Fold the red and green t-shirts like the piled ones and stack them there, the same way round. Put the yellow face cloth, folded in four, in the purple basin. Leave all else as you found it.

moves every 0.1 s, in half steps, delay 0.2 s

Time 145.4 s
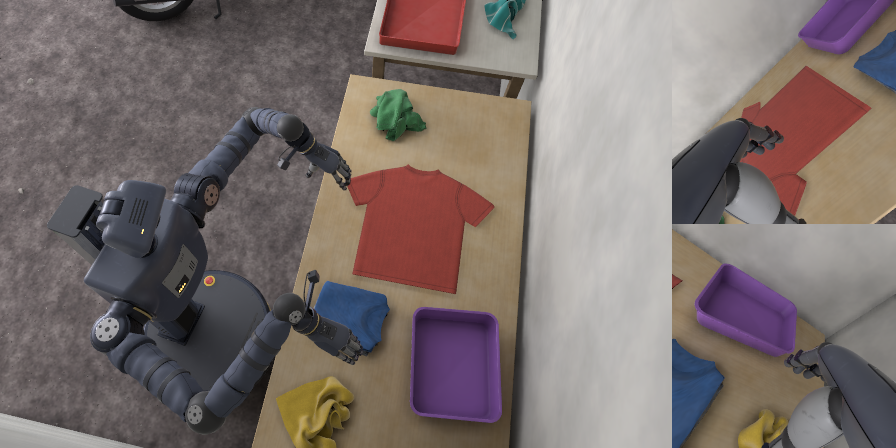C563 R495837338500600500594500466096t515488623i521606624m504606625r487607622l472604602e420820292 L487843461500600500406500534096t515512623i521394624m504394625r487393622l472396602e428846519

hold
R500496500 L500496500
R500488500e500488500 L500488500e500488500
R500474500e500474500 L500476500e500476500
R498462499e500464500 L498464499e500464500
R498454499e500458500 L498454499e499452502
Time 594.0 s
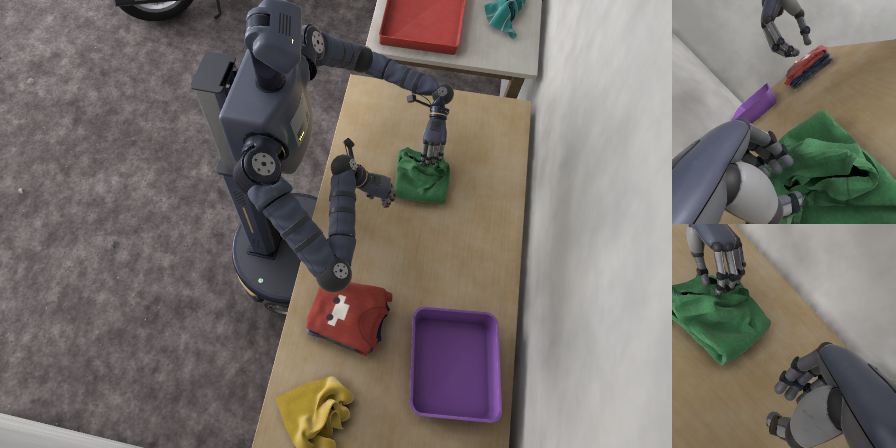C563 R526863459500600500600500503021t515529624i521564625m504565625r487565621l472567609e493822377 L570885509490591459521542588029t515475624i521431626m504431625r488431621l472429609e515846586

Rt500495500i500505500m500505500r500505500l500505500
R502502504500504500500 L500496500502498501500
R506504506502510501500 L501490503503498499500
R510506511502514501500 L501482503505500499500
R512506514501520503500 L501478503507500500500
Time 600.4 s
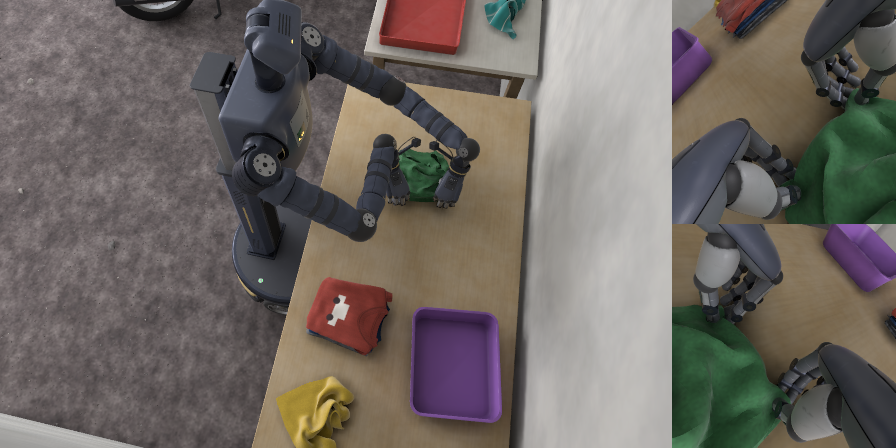C563 R548895478505599515536512408000t516544621i521560625m504559625r487555622l473557609e511835419 L580895474496599515544488589005t515468626i522448626m504449627r488451622l472449609e540835540

Rt503524488r500499500 Lt504461482i497521490m501509494
Rm501491496r500499500 Lt505461481i497522490m501510494
hold
Ri497480492m501490496r500499500l500499500 Li497523489
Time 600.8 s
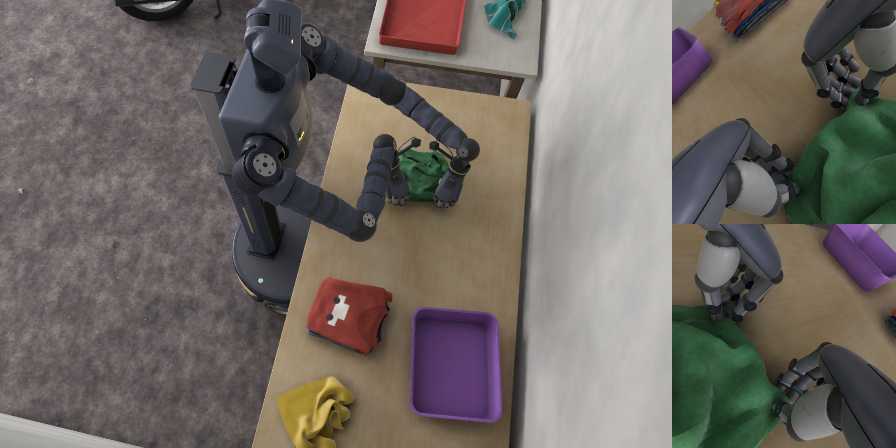C563 R548895478505599515536512408000t517544621i523560625m503559625r487554622l473556609e511835419 L580895474496599515544488589001t515463625i522448626m504448627r488453622l472451609e540835540

R501502503t502524487 L501504503m501512494
hold
R499500502t502525487i497479492r500499500
L502504504
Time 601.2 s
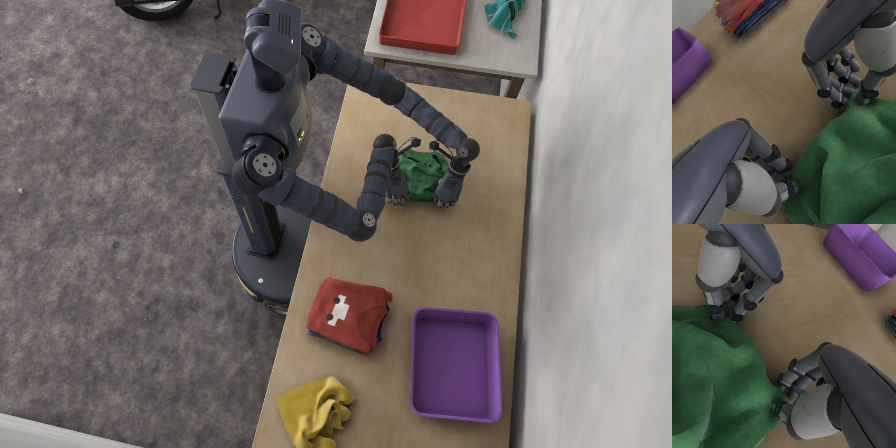C563 R548895478505599515536512408000t517544621i523560626m504558625r487553622l472555609e511835419 L580895474496599515544488589000t515463624i521448626m503447627r488453622l472451609e540835540

R499502502 Lm502512493
Rm501490495l500499500 Lt505464482
Ri499478491
hold
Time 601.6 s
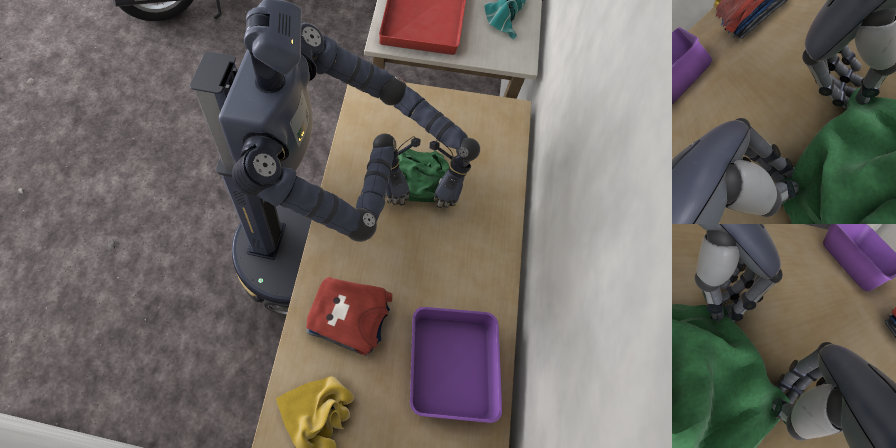C563 R547895478505599515536512408000t516544622i521560626m504558625r487552622l472555609e511835419 L580895474496599515544488589000t515463624i521448626m504447627r488453622l472451609e540835540

hold
R502502501t501526486i494480491m500489495r500499500
Ri493481492
L501506503
Ri494480491
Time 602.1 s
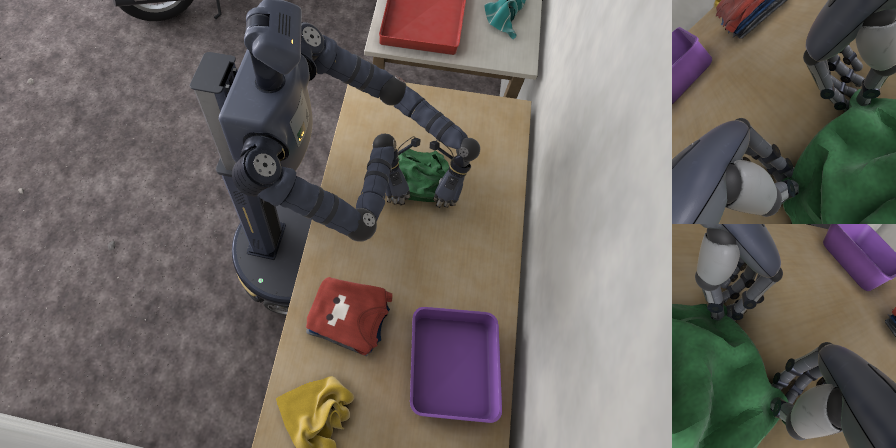C563 R547895478505599515536512408000t518544622i526559626m504558625r487552622l472554609e511835420 L580895474496599515544488589000t515462624i521447626m506447627r488453622l472451609e540835540

hold
R500502500i497479491
Ri501478491
hold
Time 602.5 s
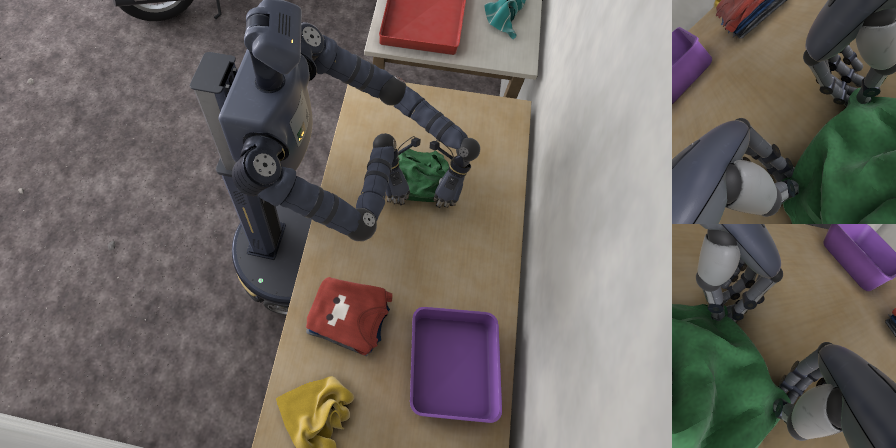C563 R548895479505599515536512408000t515544621i519560626m503558625r487551622l472554609e511835420 L580895474496599515544488589000t515462624i521447626m506447627r488453622l472451609e540835540

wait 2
R500496500500498500500 L501500503499500502500
R499492502498498499500 L501496505
R501486503497498498500 L501488505497498501500
R501480505497496498500 L501482505497498501500
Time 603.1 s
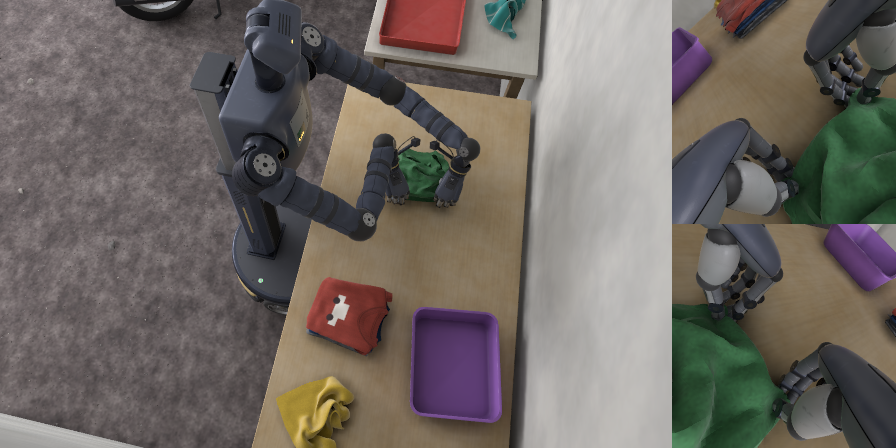C563 R547895478505599515537512408000t515544622i520560626m503558625r487551622l472554609e511835419 L580895474496599515544489589000t515462624i521447626m506447627r488453622l472451609e540835540

R501474505497494498500 L501476505496498502500
R501470503496494500500 L501472503495496504500
R499470502494496499500 L501470503495496501500
R500472504495496497500 L502472504495498501500
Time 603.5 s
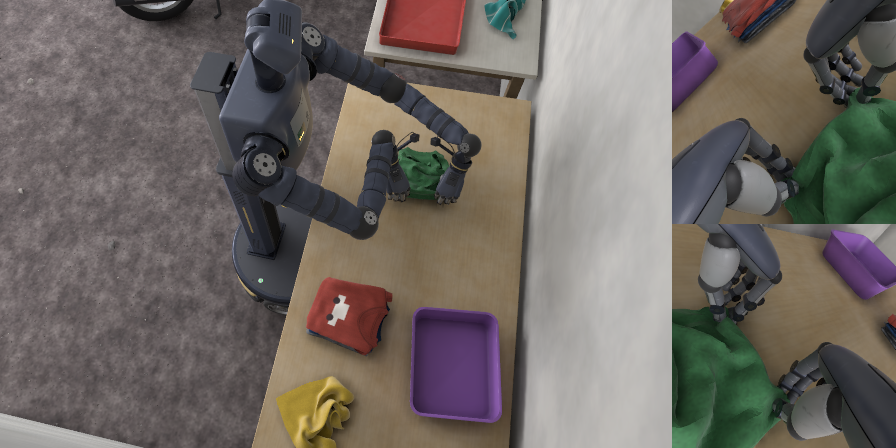C563 R548891479506599513540509409000t515544622i520560626m503557625r487551622l472554609e512834420 L580891475495599513543491590000t515462624i521447626m506447627r488453622l472451609e540835543

R500474504497494498500 L500474504496498502500
R500476504497496498500 L501476503496498502500
R499482502497498498500 L501484503497498501500
R501488503498498499500 L501490503499498502500
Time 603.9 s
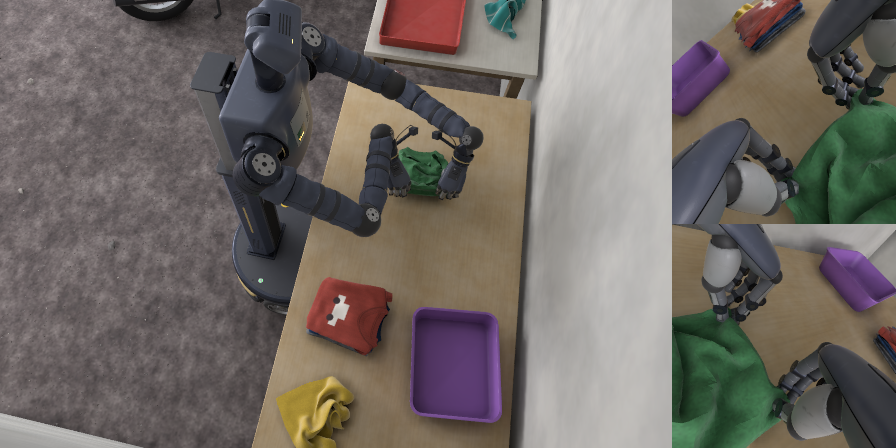C563 R548885480507599509543505410000t516544622i520560626m503557625r487551622l472554609e514831421 L580885476493599509541495591000t515462624i521447626m506447627r488453622l472451609e540834546

R500494500 L500494500
hold
hold
hold
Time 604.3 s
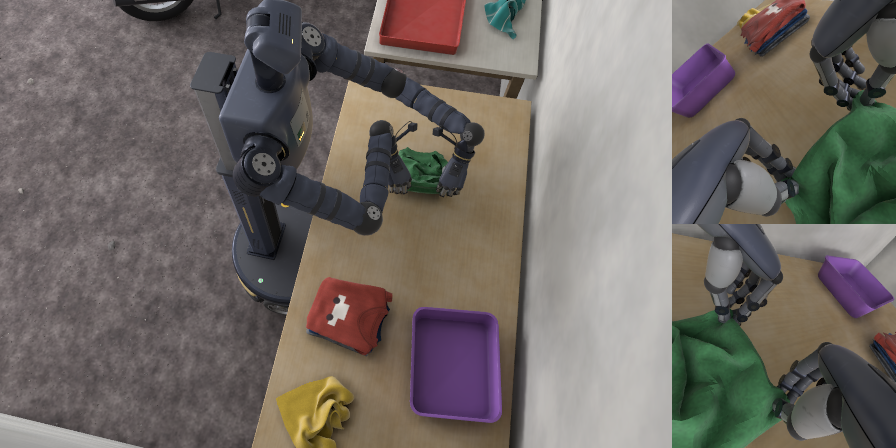C563 R548882480508599508545504411000t516544622i520560626m503557625r487551622l472554609e515830422 L580882476491599508540496592000t515462624i521447626m506447627r488453622l472451609e541834547

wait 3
R500500500
hold
R499498502e506490501 L499498502
R500492504498498499500e510484506 L500492507497500501500
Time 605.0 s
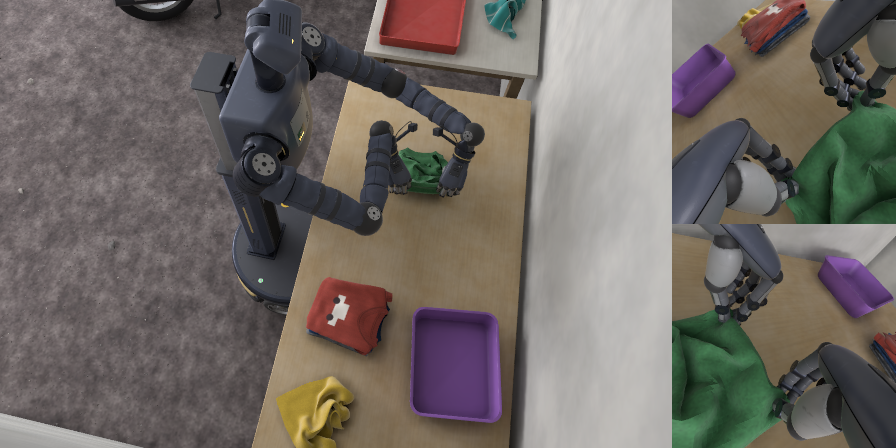C563 R548882480508599508545504411000t516544622i520560626m503557625r487551622l472554609e515830421 L580882476491599508540496592000t515462624i521447626m506447627r488453622l472451609e541834547

R501482510497496498500e513478513 L504482514495498501500
R503470515493496496500e521462519 L505470519495496501500
R503460518490494497500e529444526 L505460526492494502500
R505452519490492497500e530434524 L505450531491494504500
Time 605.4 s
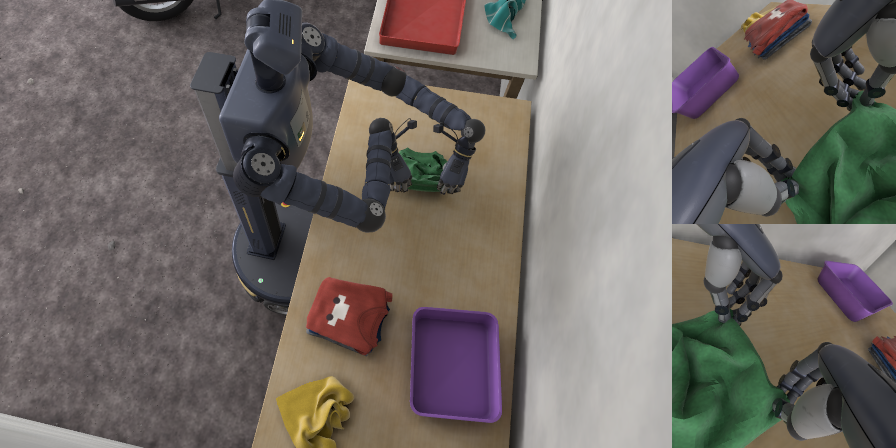C563 R548880481508599507546502411000t516544622i520560626m503557625r487551622l472554609e517827423 L581880477491599506539498592000t515462624i521447626m506447627r488453622l472451609e541834549

R506446517491490495500e526432522 L507444532491492504500
R505442512491488495500e522432518 L508440530491490504500
R504438509493486496500e518432513 L506438529491488504500
R504436505493484496500e513436505 L504436528492484502500
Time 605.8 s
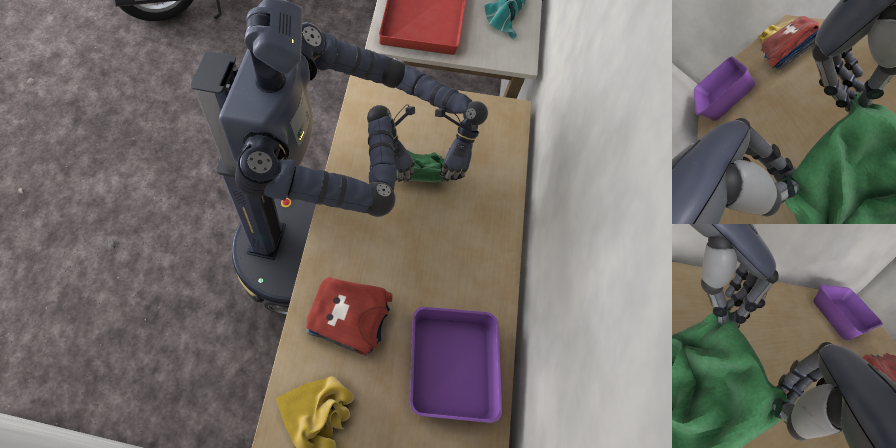C563 R550869485512599500552494415000t516544622i520560626m503557625r487551622l472554609e523814428 L582868484489599498534506594000t515462624i521447626m506446627r488453622l472451609e541832556

R505436503493482496500e509440496 L504436528492482502500
R506436501493480496500e506450494 L504438525492480502500
R506438501496480495500e503452490 L504440521492480502500
R506444497496478495500 L503444515495478501500
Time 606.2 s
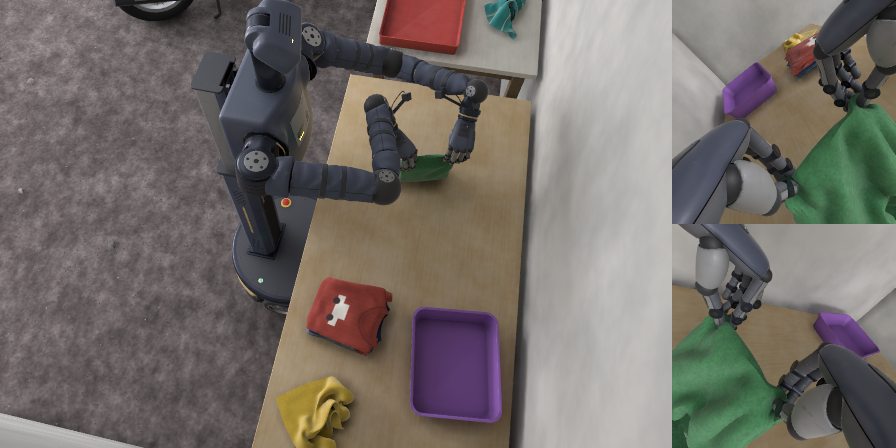C563 R551855486516599497562487423000t516545622i520560626m503557625r487551622l472554609e526800429 L583855490488599490522513597000t515462624i521447626m506446627r488453622l472451609e540830565

R508448491496478495500 L500448512495476501500
R507452483496476495500e495444465 L497452510493474500500
R507454476496474495500e491442455 L496454507493470500500
R508456470496474495500e487452451 L493456508493468500500
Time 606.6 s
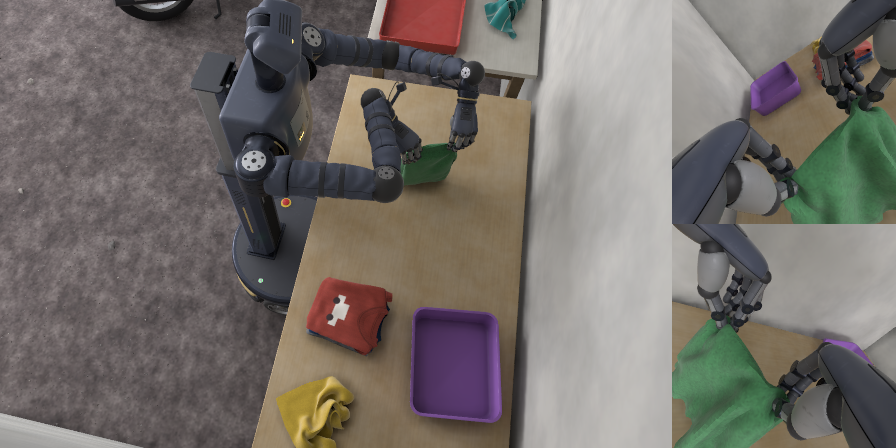C563 R552844485519598496572483433000t516545622i520560626m503557625r487551622l472554609e526790425 L584844493489598484507517598000t514462624i521447626m506446627r488453622l472451609e539828572

R509458468496472495500 L494460506494468499500
R510464467497472494500 L494466503494468499500
R512470468499472495500 L494470503494468499500
R513474470499472495500 L495474501494470499500
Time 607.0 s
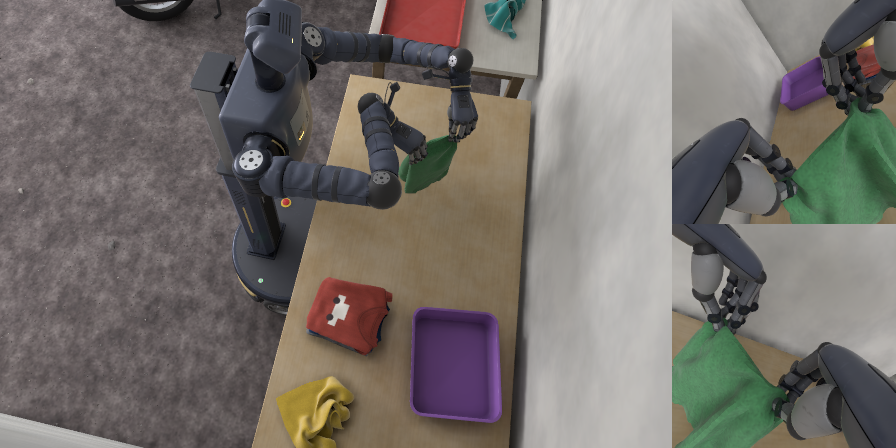C563 R555833479524597498585478452000t516545621i520560626m503557625r487551622l472554609e523779415 L583833494495597476481523596000t514461624i521448626m506446627r488453622l472451609e535828579

R515476471499474495500 L496476500494470499500
R517478471499474495500 L494480499494470499500
R520482470499472495500 L493482496497470498500
R523482469499472495500 L494482494497470498500
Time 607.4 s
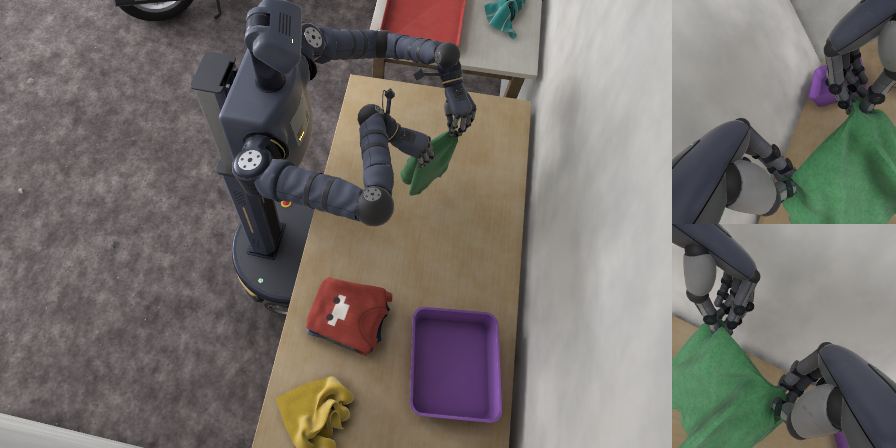C563 R557828473528596501591474468000t517545621i520560626m503557625r487551622l472554609e518774401 L582828494501596472462527589000t513461624i521448626m506445627r488453622l472451609e532828584

R524484468499472495500e458492441 L494484494497470498500
R524486470500472496500 L494486494498470496500e499500506
R525486473500472496500m501491496 L492488493496470495500
R529488475501472494500 L493488491496470495500
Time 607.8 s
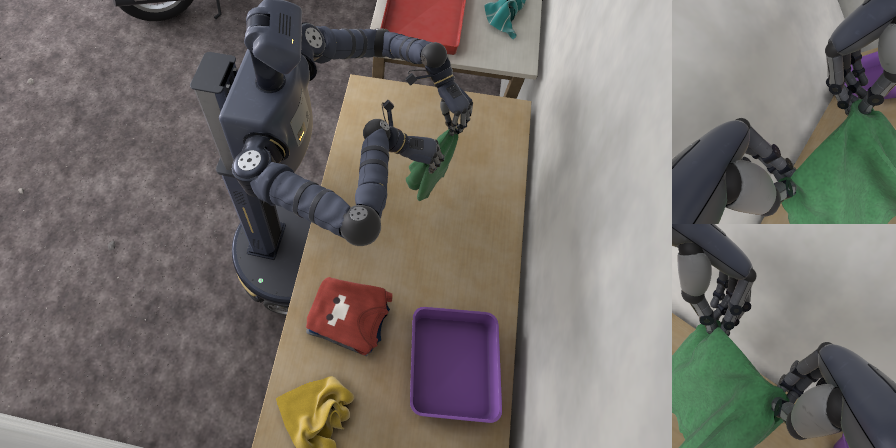C563 R562825466531595506595470488000t517545621i520560626m503557625r487551622l472554609e510773388 L581825493509595470444530577000t513461624i521448626m506445627r488453622l472451609e531828586

R529492475501472494500 L494492490497470498500
R529494475501472494500 L496492491496470495500
R529494478503472495500 L497494489496470495500
R532494482503472495500 L495494488498468496500
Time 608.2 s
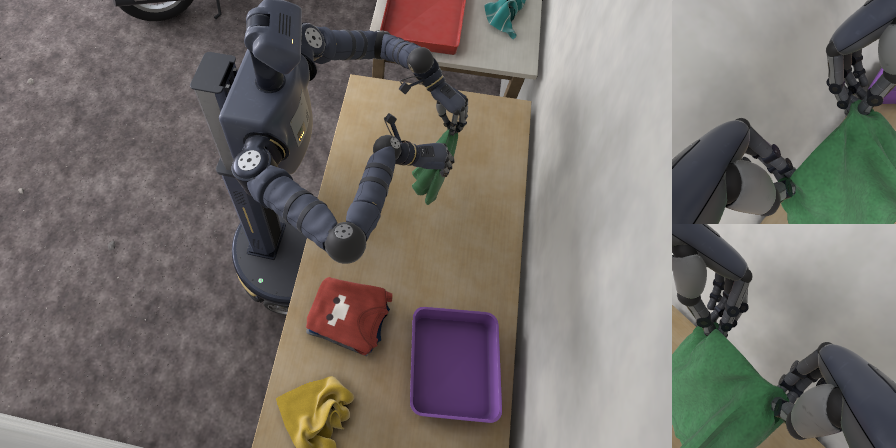C563 R569822461532594513593466511000t517545621i520560626m504556625r487551622l472554609e501774377 L580822491520593470427534559000t512461624i521448626m506445627r488453622l472451609e531829584

R532494482501472494500e478496482 L495494488499468495500
R532494482502474492500e482490487 L498496487497470494500
R533494483504472493500e488488493 L498496487497470494500
R534498485503472495500e496480502 L496496486499470495500
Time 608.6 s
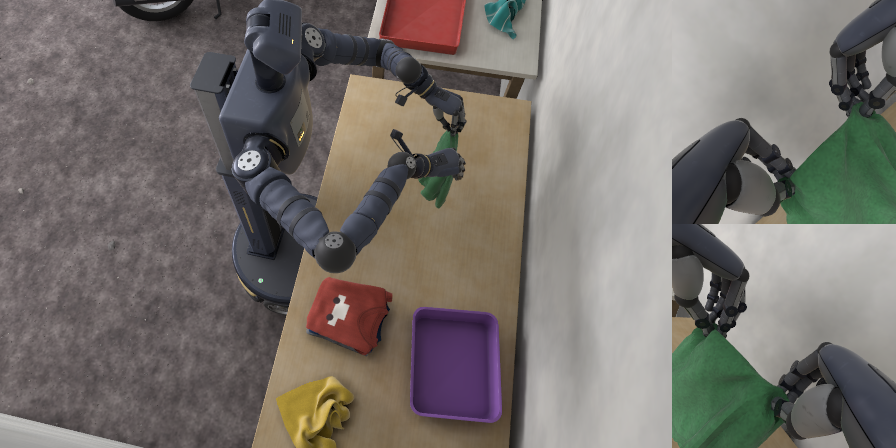C563 R576821457533592521588462530000t517545621i520560626m504556625r487551622l472554609e495775372 L580821489530592474417539540000t511461624i521448626m506445627r488453622l472451609e533832578

R533500487503472495500 L496496486500472493500
R525500494504476498500 L499498490500478496500
R522496494503484495500e506450525 L500500493499482497500
R523494497501490494500e507518500 L499500495499484497500
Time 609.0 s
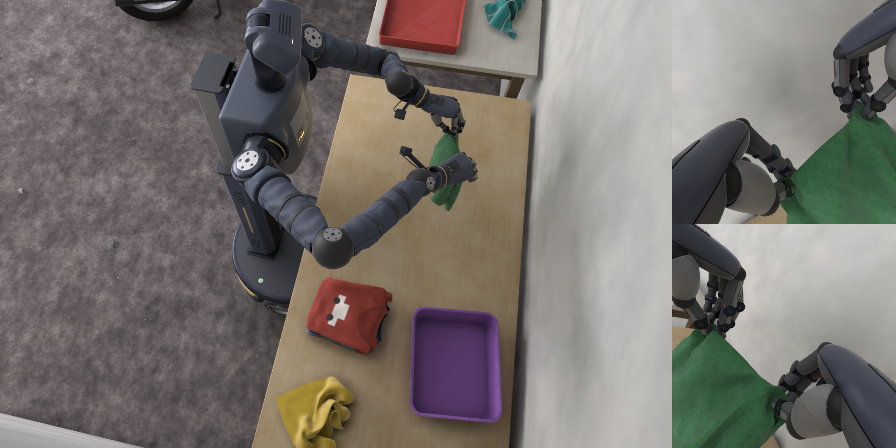C563 R583821454531590530578458546000t518545621i520560626m504556625r487551622l472554609e494770373 L580820486540590480412543521000t511461624i521448626m506444627r488453622l472451609e536834568

R519498495502488497500l500499500e507588476 L500500493500486496500
R520502489503480499500e507612476 L501500487500482496500
R528502488505474496500 L502502485500476496500
R531500495504474493500 L501502487501474494500
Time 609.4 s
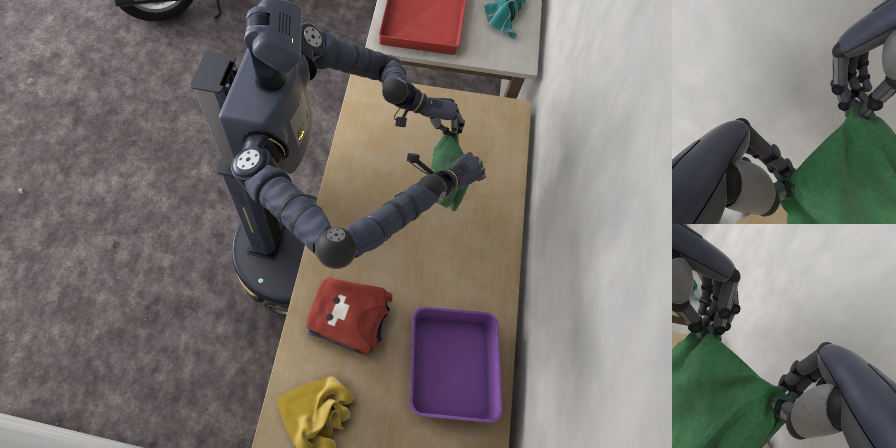C563 R587820453530589535572455553000t518545621i520560626m504556625r487551622l472553609e496772373 L580820485544588484412546510000t511460624i521449626m506444627r488453622l472451609e537835562

R529500498503476495500 L501500491501476494500
R522498502502480497500 L500498493500480496500
R516500500504484498500 L500498493499486497500
R510500499 L500500496501492498500
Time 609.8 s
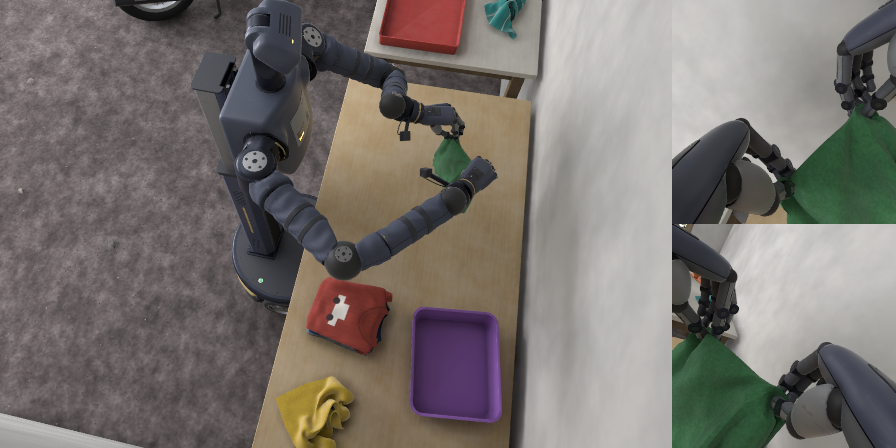C563 R594820452525587542560452564000t518545621i520560626m504555625r487551622l472553609e500792374 L581820483550586493413549494000t510460624i521449626m506444627r488453622l472451609e539835553

R504500500501498498500
L499500502500500500500
L499498502
hold
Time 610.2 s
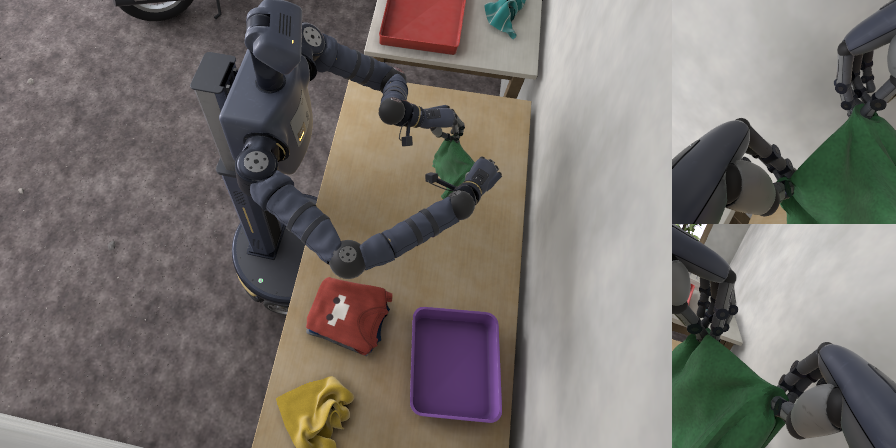C563 R595820452524586545556450566000t518545621i520560626m504555625r487551622l472553609e502796377 L581820482551586496414550489000t510460624i521449626m506444627r488453622l472451609e540835549

hold
hold
hold
hold
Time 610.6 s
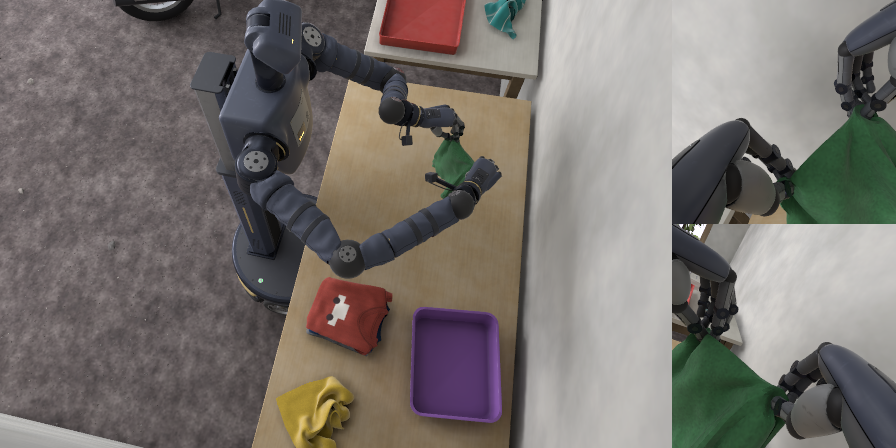C563 R595820452524586545556450566000t518545621i520560626m504555625r487551622l472553609e502796377 L581820482551586495414550489000t510460624i521449626m506444627r488453622l472451609e540835549

hold
hold
hold
hold
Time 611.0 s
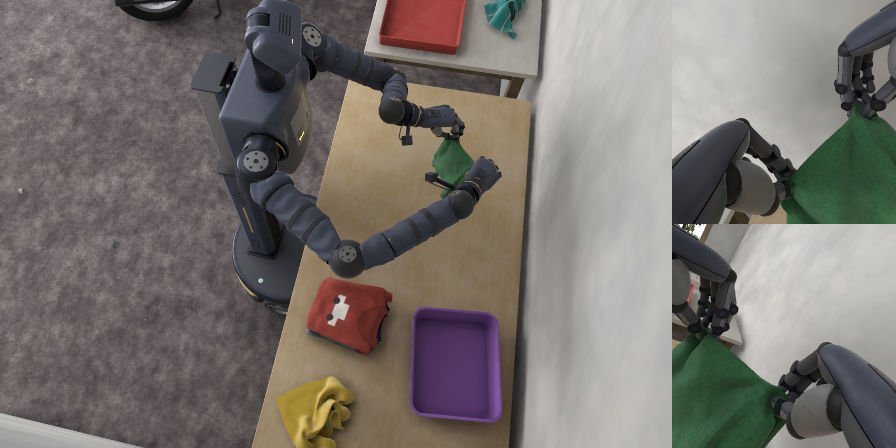C563 R595820452524586545556450566000t518545621i520560626m504555625r487551622l472553609e502796377 L581820482551586495414550489000t510460624i521449626m506444627r488453622l472451609e540835549

hold
hold
R498500499500498500500
B500500499
R499500502 B500500492
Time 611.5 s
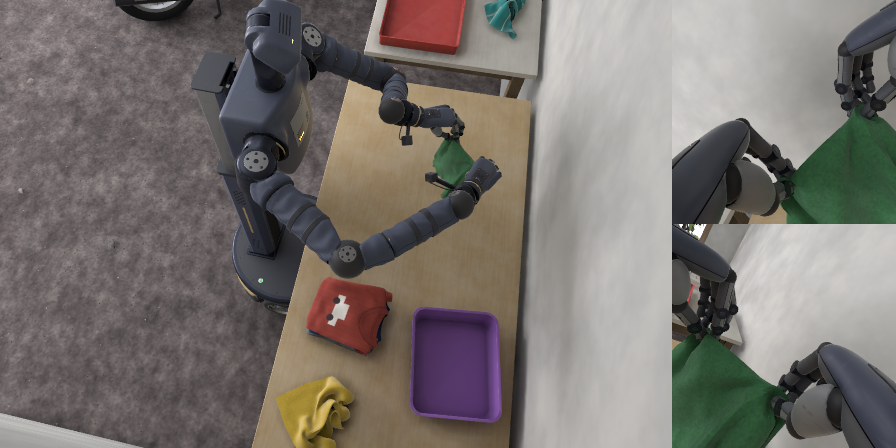C563 R595820452524586545556450566000t518545621i520560626m504555625r487551622l472553609e502796377 L581820482551586495414550489000t510460624i521449626m506444627r488453622l472451609e540835549

B500500481
R499498497 B500500468
L498500496 B500500457
R497500494500502500500 L499500495 B500500447
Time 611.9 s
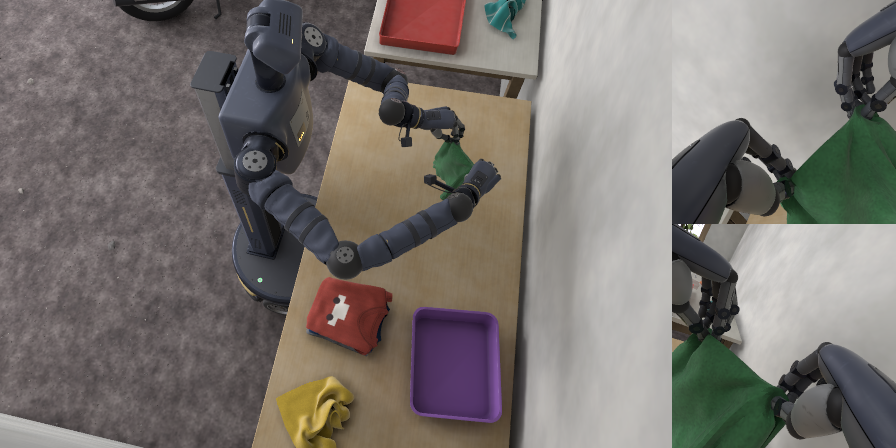C563 R595820450524586545556450566000t518545621i520560626m504555625r487551622l472553609e499797376 L581820480551586494414550491000t510460624i521449626m506444627r488453622l472451609e541835547

R498500496 L498500496 B500500439
B500500432
R498498499 L498498499 B500500427
L498498499 B500500423
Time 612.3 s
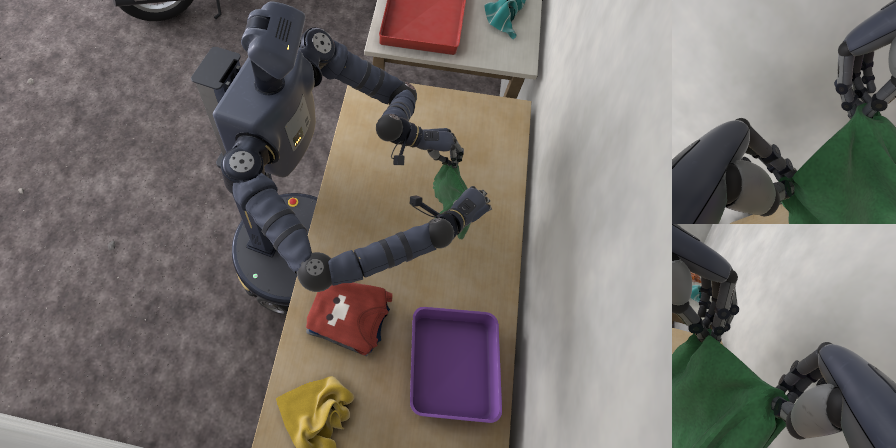C563 R587820429530586540565450557000t518545621i520560626m504555625r487551622l472553609e480796368 L577820460549586488414550503000t511460624i521449626m506444627r488453622l472451609e548835531

B500500422
B500500423
B500500426
B500500430
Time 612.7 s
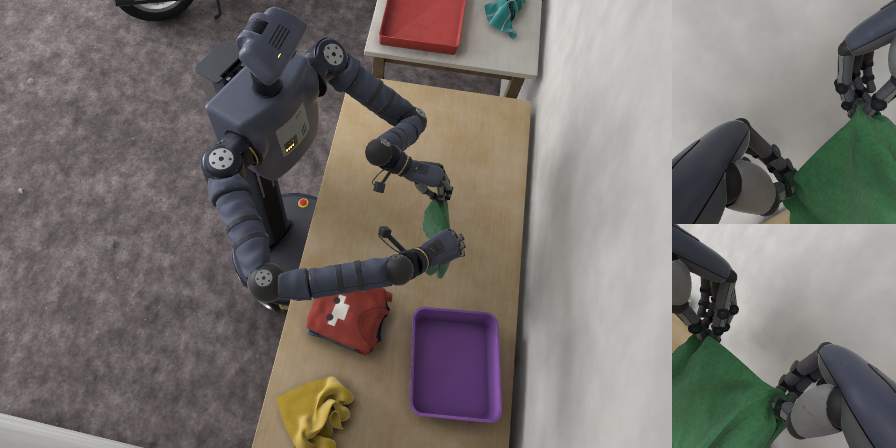C563 R566820394540586532578450539000t518545621i520560626m504555625r487551622l472553609e450796362 L564820427545586476417550524000t511460624i521449626m506444627r488453622l472451609e553835505

B500500436
B500500444
B500500454
B500500464
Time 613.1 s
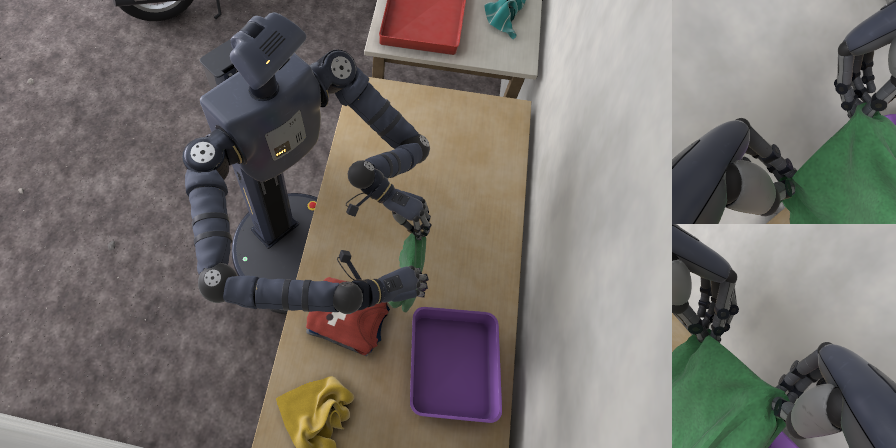C563 R541820369546586522584450521000t518545621i520560626m504555625r487551622l472553609e422796363 L547820402539586467424550541000t511460624i521449626m506444627r488453622l472451609e553835481

R503500502 L502500504 B500500475
R505500503 B500500488
L505500503
hold
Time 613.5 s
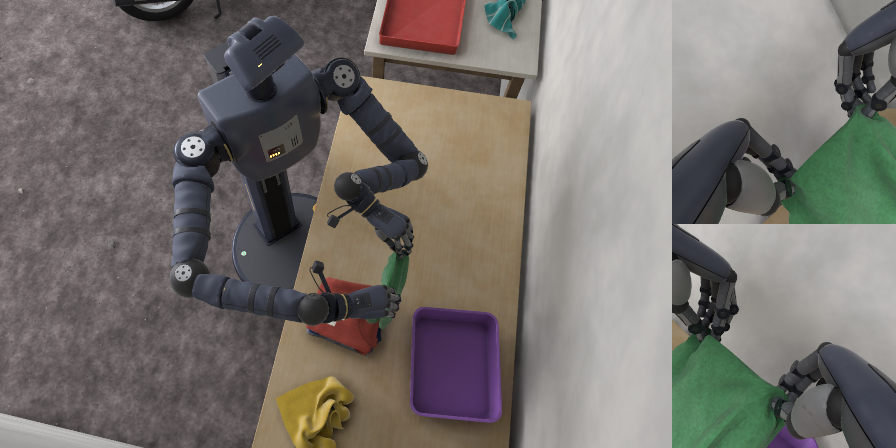C563 R526820359548586517586450512000t518545621i520560626m504555625r487551622l472553609e407796366 L536820391535586462429550550000t512460624i521449626m506444627r488453622l472451609e551835468

hold
hold
hold
hold
